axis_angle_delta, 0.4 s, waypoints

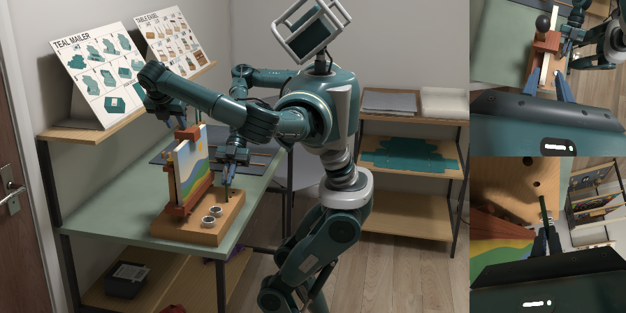R 290 202 120, -1 80 -60, -100 -1 -1, 8. L 381 358 366, 1 -58 -82, -100 0 -1, 32. Base. Camera -198 1585 835, 29 -87 -39, -95 -30 -3

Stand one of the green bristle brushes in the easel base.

right position: 0.0 0.0 -1.0; rotation: 0.93 0.15 -0.32 0.2; gripper: 0.0
left position: 0.0 0.0 0.0
base: 0.0 0.0 0.0
